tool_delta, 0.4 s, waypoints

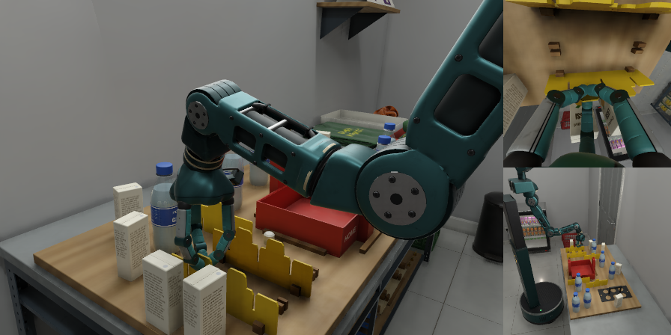R -63 337 532, 5 97 -23, 43 -23 -87, 0, tips 0 -6 153, 6 3 152, -10 6 152. Base. Camera 434, 1 32 95, 100 -3 0

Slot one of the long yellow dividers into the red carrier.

R503504479500500502544t500532474i465480464m537478464
